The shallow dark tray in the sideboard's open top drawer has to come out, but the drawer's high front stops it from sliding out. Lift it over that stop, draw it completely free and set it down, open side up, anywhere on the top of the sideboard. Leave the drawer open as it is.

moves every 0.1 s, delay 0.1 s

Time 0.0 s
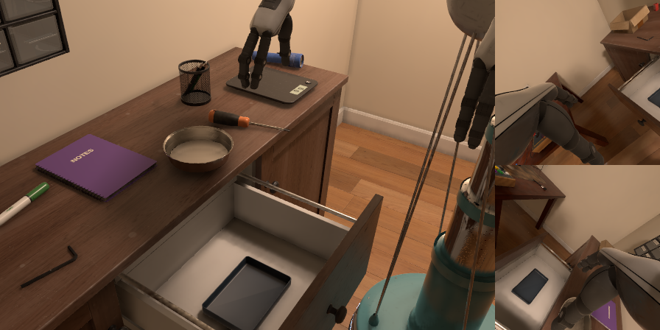C534 R514575447500600500444500417096t515488623i521606624m504606625e552507532 L578563384500600500556500583096t515512623i521394624m504394625e659541392

hold
R497502494t500506501i500494501m500494500
R493506484t500511501i500489501m500488500
R489510472t500511501i500488501m500488500
R485513463t500512500i500489500m500488500
R483514458t500512500i500489500m500488500
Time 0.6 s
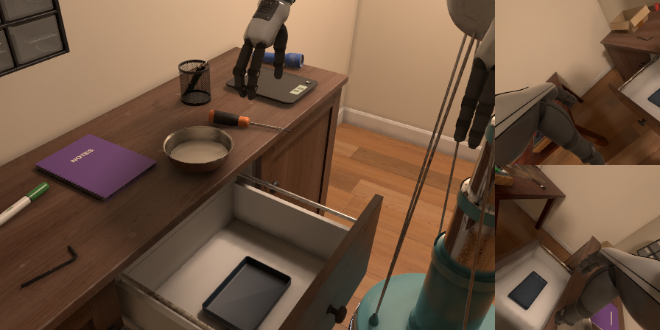C534 R510578438500600500444500417079t515499624i521593626m504594625e548512527 L578563384500600500556500583096t515512623i521394624m504394625e659541392

R482515456t500512500i500490500m500488500
R483516455t500512500i500489500m500488500
R483516455t500511500i500489500m500488500
R483515455t500510500i500488500m500489500
R482515456t500508500i500494500m500495500
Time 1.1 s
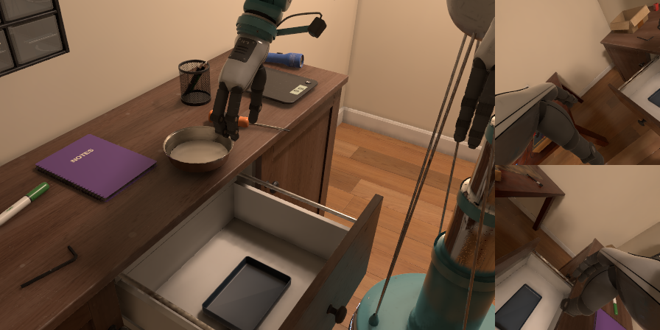C534 R501587415500600501444501417042t515518625i521575626m504575625e541525504 L578563384500600500556500583096t515512623i521394624m504394625e659541392

R484514460t500503500i500496500m500496500
R486512465t500503500m500498500
R489509472t500504499i500495499m500497499
R492507479t500501500i500499500m500499500
R495504488i500501500m500501500
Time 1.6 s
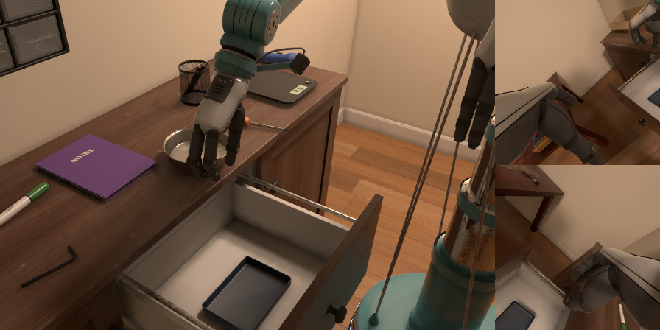C534 R494593396500600500444501417028t515525624i521568625m504569625e538530481 L578563384500600500556500583096t515512623i521394624m504394625e659541392

R498502495500499500500m500501500
hold
hold
hold
R500501501 L500501500
R500504501e502505501 L500504500e499502494
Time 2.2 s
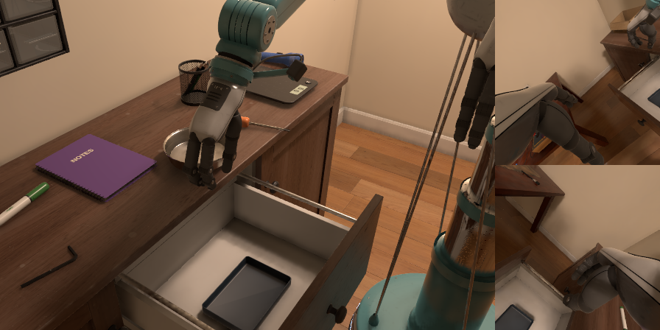C534 R493594394500600500445500417030t515524625i521569625m504569625e538530477 L578563384500600500556500583096t515512623i521394624m504394625e659541392

R500508500e502510500 L500508500e499505489
R500512500e501514500 L500512499e498509487
R500515500e500516501 L500515500e498513489
R500519500e500520501 L500518500e498516489
R500522500e500522500 L500522500e498518489
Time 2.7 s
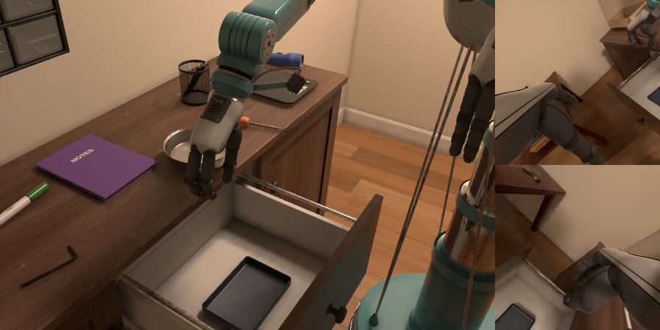C534 R493599394500600500445501417030t515524625i521569626m504569625e539536477 L578568384500600500556500583096t515512623i521394624m504394625e659544388

R500525500e501523500 L500525500e499519490
R500527500e501523499 L500527500e500519491
R500524500e500522500 L500524500e499519492
R500522500e500522500 L500522500e499520495
R500521500e500522501 L500521500e499521497
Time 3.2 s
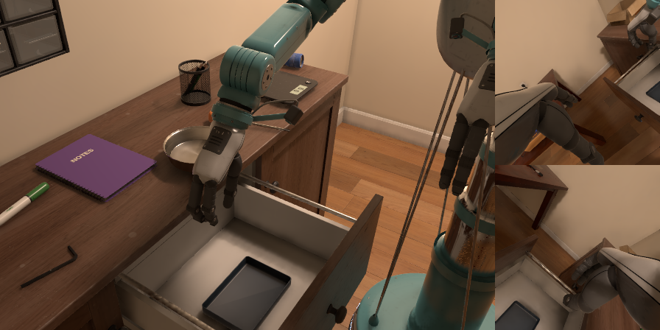C534 R493613394500600500445500417030t515524625i521569625m504569625e539548476 L578582384500600500556500583096t515512623i521394624m504394625e658555382

R500522500e500522501 L500521500e499522498
R499522500e499522501 L500522500e499522499
R500521500e499522501 L500521500e499522499
R500521500e499522501 L500521500e499522499
R500521500e499522501 L500521500e499522499
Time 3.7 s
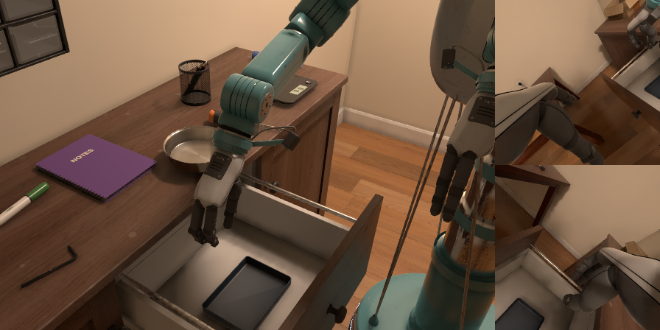C534 R493625394500600500445500417030t515524625i521569625m504569625e539559477 L578594384500600500556500583096t515512623i521394624m504394625e658566381

R500522500e499522500 L500522500e499523499
R500521500e499522501 L500521500e499523499
R500520500e499522501 L500520500e498523499
R500521500e499522501 L500521500e499523499
R500522500e499522500 L500522500e499523499
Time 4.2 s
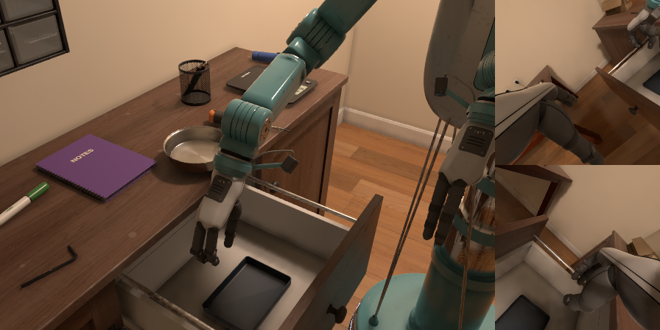C534 R493635394500600500445500417030t515524625i521569626m504569625e538571477 L578604384500600500556500583096t515512623i521394624m504394625e657578381

R500521500e499522501 L500521500e498522498
R500522500e499522501 L500522500e498522498
R500522500e499522501 L500521500e498523499
R500522500e499522501 L500522500e499523499
R500520500e499522501 L500520500501500500500e498523499
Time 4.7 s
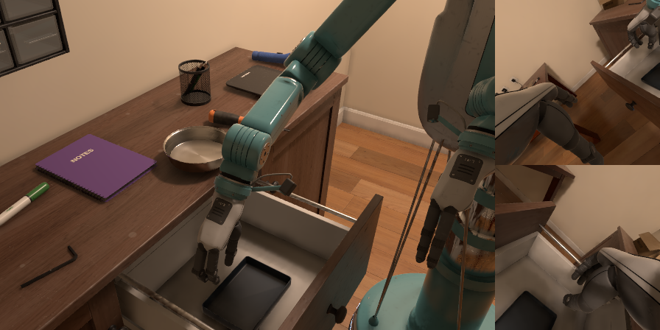C534 R493647394500600500445500417030t515524625i521569625m504569625e537583477 L578615384500600500556500583096t515512623i521394624m504394625e657590380

R500521500e499522501 L500521500e498523498
R500521501e498522501 L500521500e498523498
R500521500e498522501 L500521500e498523498
R500522500e498522500 L500522500e498523498
R500523500e499522500 L500523500e498523499
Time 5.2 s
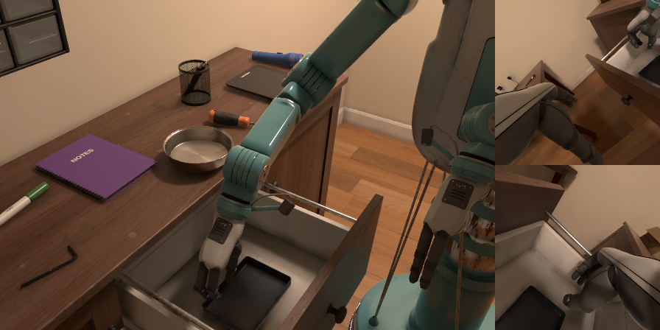C534 R493659394500600500445501417030t515524625i521569625m504569625e537595478 L578628384500600501556499583096t515512623i521394624m504394625e656603379

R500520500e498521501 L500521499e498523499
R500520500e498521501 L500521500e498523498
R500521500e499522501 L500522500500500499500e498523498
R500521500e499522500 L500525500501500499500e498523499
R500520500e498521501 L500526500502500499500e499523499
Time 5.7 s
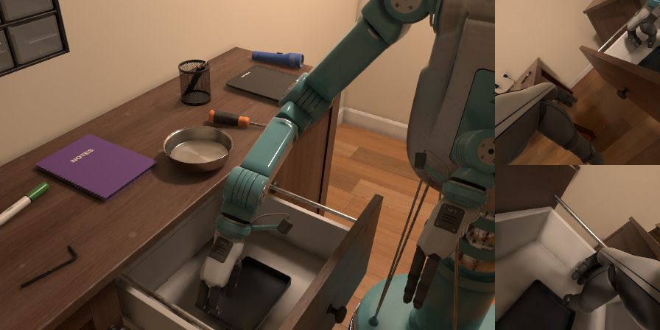C534 R493670394500600500445500417030t515524625i521569625m504569625e536606479 L578640384501600501556499583096t515512623i521394624m504394625e655615378

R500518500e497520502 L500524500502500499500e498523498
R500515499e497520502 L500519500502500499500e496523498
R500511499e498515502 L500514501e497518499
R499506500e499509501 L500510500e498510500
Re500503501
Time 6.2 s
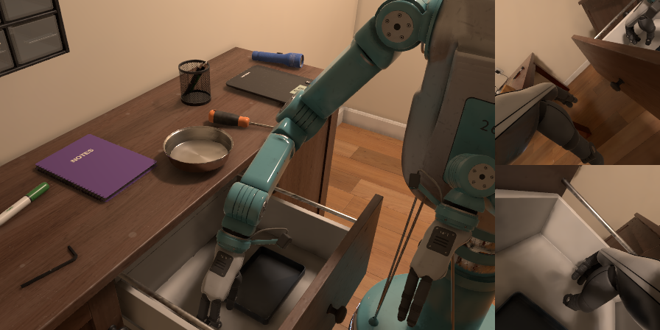C534 R493678394500600500445500417030t515524625i521569625m504569625e535616479 L578650384502600504556495583096t515512623i521394624m504394625e654627377

hold
hold
R509502508 L500501500500500499500
R518502516
R522502521500500501500
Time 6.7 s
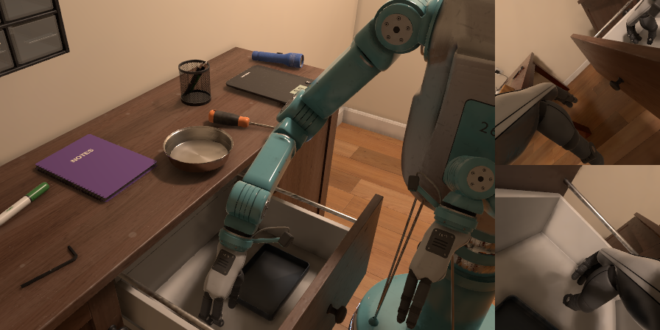C534 R495678396500600500445501417030t515524625i521569626m504569625e535617481 L578651384503600504556495583096t515512623i521394624m504394625e654628377

R521501521
R518501517
R512501512
R506501506
hold
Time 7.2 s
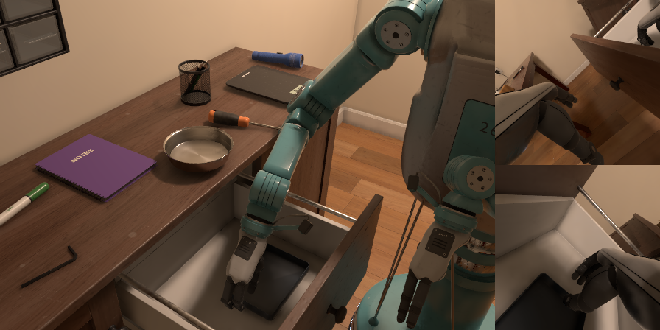C534 R504679405499600500445500417030t515524625i521569626m504569625e542616492 L578651384503600504556495583096t515512623i521394624m504394625e654628377

hold
R500501500
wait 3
R500501500
hold
hold
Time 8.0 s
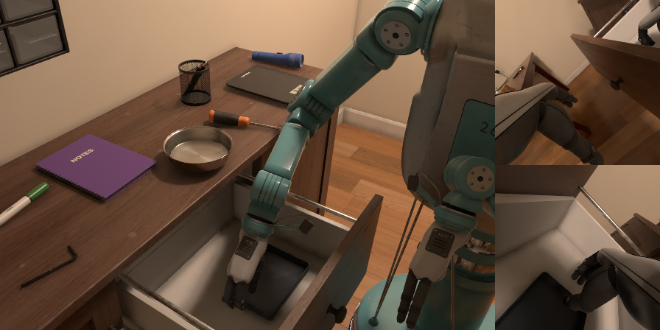C534 R504679405500600500445500417030t515524625i521569626m504569625e542616492 L578651384503600504556495583096t515512623i521394624m504394625e654628377

hold
R500501500
R500504500
R499505500
R499505500499500500500
R500506500
R500506500
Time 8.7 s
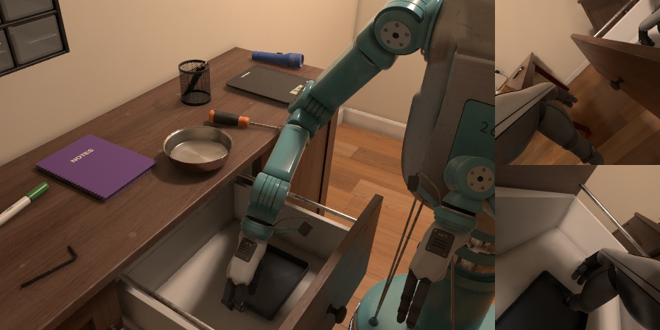C534 R504681405500600500445499417030t515524625i521569626m504569625e542617492 L578651384503600504556495583096t515512623i521394624m504394625e654628377

R500505500
R500505500
R500506500
R500506500
R500505500
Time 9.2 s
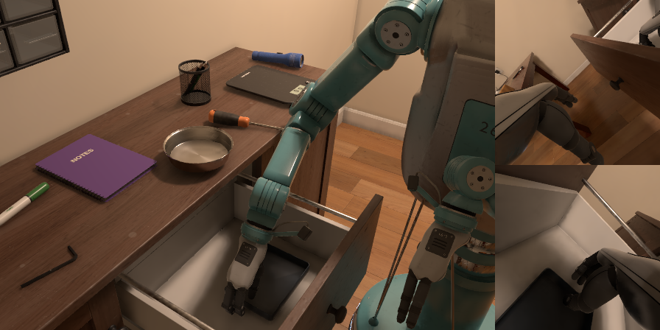C534 R504684405500600499445499417030t515524625i521569626m504569625e543617491 L578651384503600504556495583096t515512623i521394624m504394625e654628377

R500505500
R500504500
R500500500
Rt500501500
hold
hold
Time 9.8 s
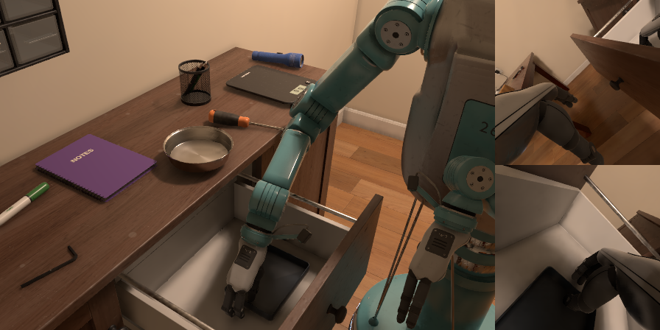C534 R504685405500600499445499417030t515524625i521569626m504569625e543618490 L578651384503600504556495583096t515512623i521394624m504394625e654628377

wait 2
R500500501t500502500i500498500
R500499501t500506500i500495500m500496500
R500499500i500495500
Rt500505500i500494500m500496500
Rt500505500i500494500m500496500
Rt500505500i500494500m500496500
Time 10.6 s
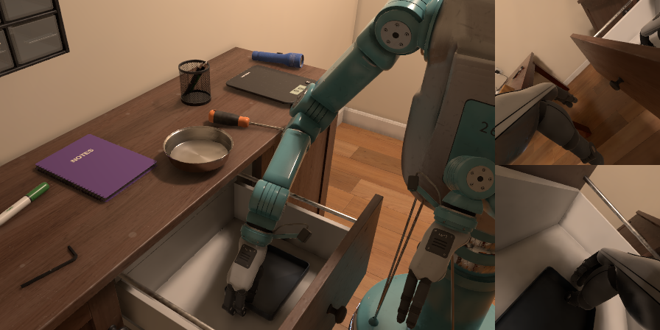C534 R504685405500600499445499417020t515530625i521564626m504565625e543618491 L578651384503600504556495583096t515512623i521394624m504394625e654628377

Rt500505500i500494500m500496500
Rt500505500i500494500m500495500
Rt500505500i500494500m500495500
Rt500505499i500494499m500495500
Rt500505499m500495500
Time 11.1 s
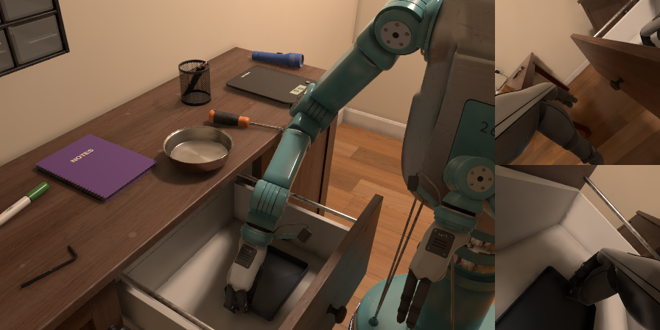C534 R504685405500600499445499417004t515537625i521555626m504558625e543618491 L578651384503600504556495583096t515512623i521394624m504394625e654628377

Rt500500499i500498499m500495500
Rm500495500
Rt500508498i499494498m500499499
Rt502523491i499486494m500496497
R500498500t504535483i498479489m501492494
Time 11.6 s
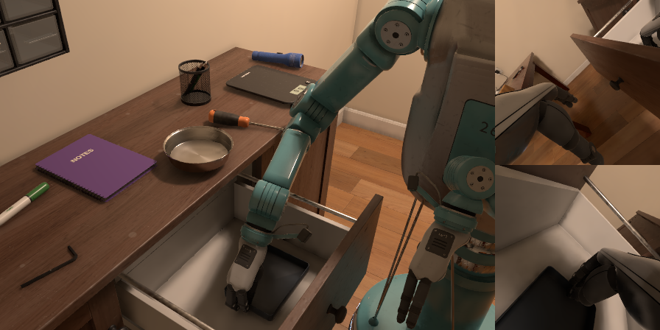C534 R504685405500600499445499417000t515537624i521552625m504553625e543618491 L578651384503600504556495583096t515512623i521394624m504394625e654628377

R500490500t505535481i497476487m501490494
R500480500
R500467501
R499456501
R499449503
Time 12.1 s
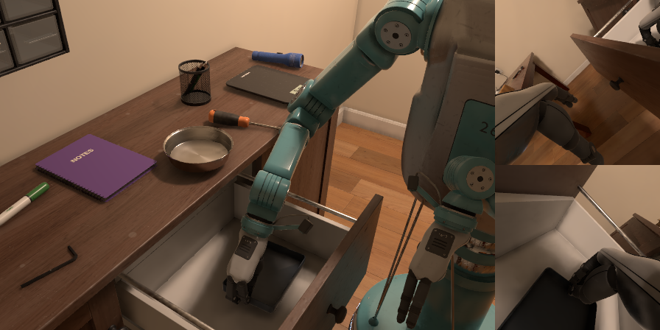C534 R504677405499600499445499417000t515540624i521551625m505553624e542616493 L578651384503600504556495583096t515512623i521394624m504394625e654628377

R499446504
R499445504
R498445504
R498444504
R498444505
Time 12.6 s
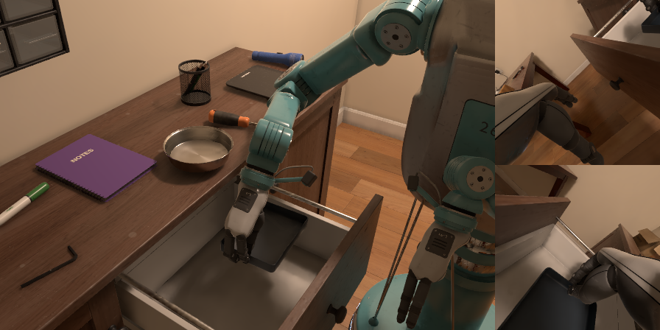C534 R503648407499600499445499417000t515540624i521551625m505553624e533606499 L578651384503600504556495583096t515512623i521394624m504394625e654628377

R498444505
R497445506
R494449508
R491455511
R488468514
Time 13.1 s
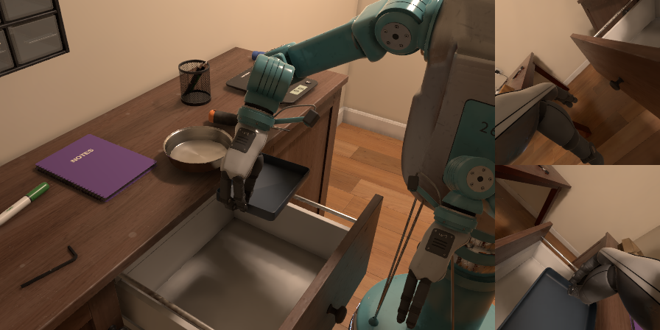C534 R501619411499600499445499417000t515540624i521551625m505553624e524595500 L578651384503600504556495583096t515512623i521394624m504394625e654628377

R487481515
R491492510
hold
hold
hold
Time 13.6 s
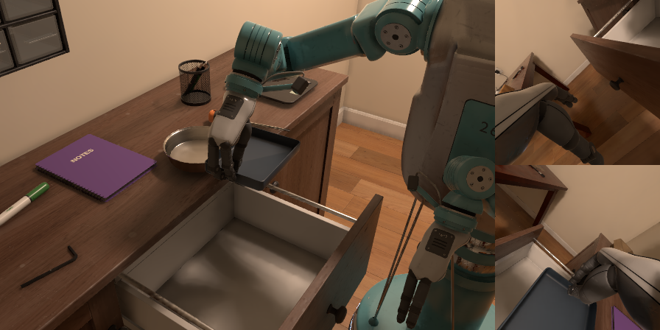C534 R497610416500600499445499417000t515540624i521551625m505553624e523592501 L578651384503600504556495583096t515512623i521394624m504394625e654628377

R492500509
R483500519
R475500528501501499500
R469500533
R466500536500502500500
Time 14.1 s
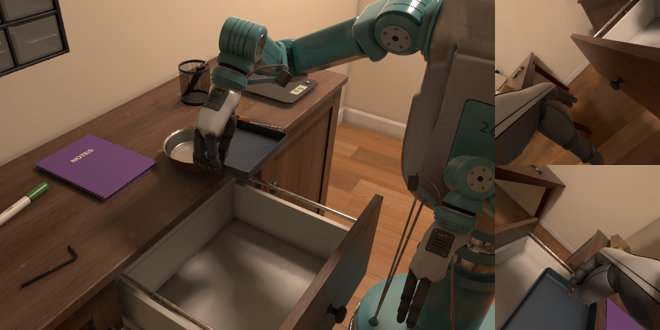C534 R489610425500600500444500417000t515540624i521551625m505553624e526594503 L578651384503600504556495583096t515512623i521394624m504394625e654628377

R465500537
R465500537501502500500
R465499537t507534481
R465499538501502500500
R465500538
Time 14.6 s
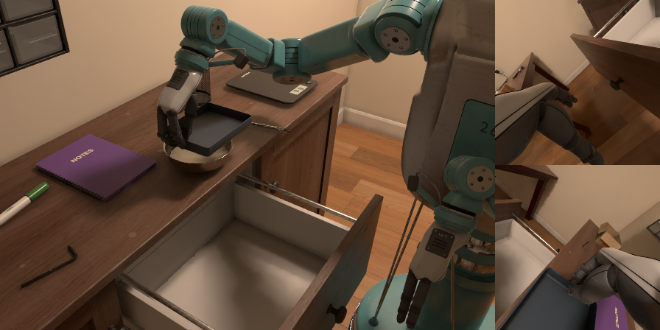C534 R470610444501600499442500418000t515540624i521551625m505553624e530595506 L578651384503600504556495583096t515512623i521394624m504394625e654628377

R465500537501502501500
R465500537501502501500
R465499537
R465499538500502500500
R465500537
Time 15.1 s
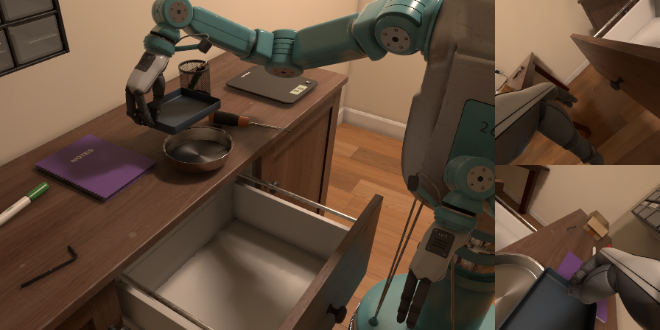C534 R452610464501600499440500420000t516540624i521551625m505553624e526591506 L578651384503600504556495583096t515512623i521394624m504394625e654628377

R466504536501502501500
R469514532
R475524526
R484529517
R492529508
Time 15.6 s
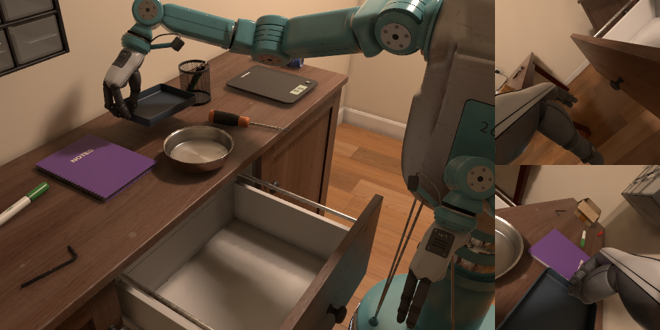C534 R436617481500600499438499421000t516540624i521551625m505553624e518582503 L578651384503600504556495583096t515512623i521394624m504394625e654628377

R498523502501501500500
R500516500
R500508500
hold
hold
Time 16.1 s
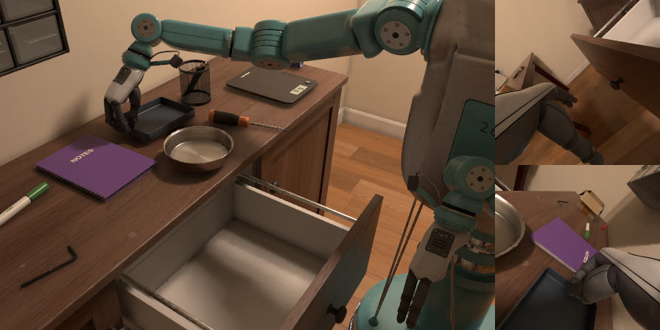C534 R435626482500600499438500422000t516540624i521551625m505553624e518584501 L578651384503600504556495583096t515512623i521394624m504394625e654628377

hold
hold
hold
R500499500
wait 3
R500500500
R500502500
R500504500
R500505500
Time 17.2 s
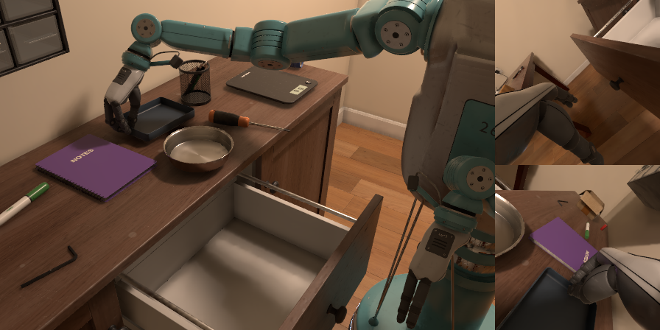C534 R435626482500600500438500422000t516540624i521551625m505553624e518584501 L578651384503600504556495583096t515512623i521394624m504394625e654628377

R500505500
R500505500
R500504500
R500504500
R500505500
